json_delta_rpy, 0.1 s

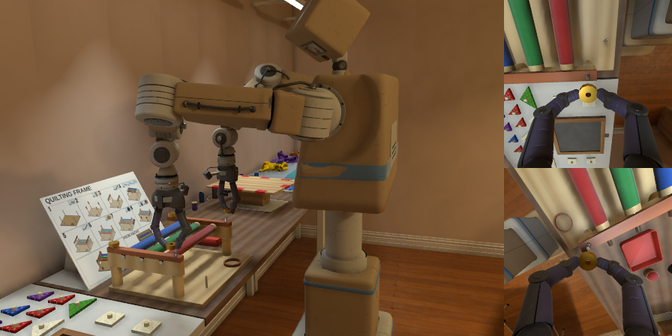R 397 -92 174, 0 -1 -100, 86 -51 0, 22, tips 0 -20 145, 0 19 146. L 402 239 171, 0 0 -100, -100 -1 0, 22, tips 0 20 145, 0 -18 146. Base. Camera -188 1088 548, 38 -91 -18, -92 -38 -3

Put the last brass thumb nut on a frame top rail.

{"right": {"position": {"x": -0.3, "y": 0.2, "z": -0.6}, "rotation": {"roll": 0.4, "pitch": -0.4, "yaw": 0.3}, "grip": 0.05}, "left": {"position": {"x": 0.2, "y": -0.4, "z": 0.0}, "grip": 0.06}}
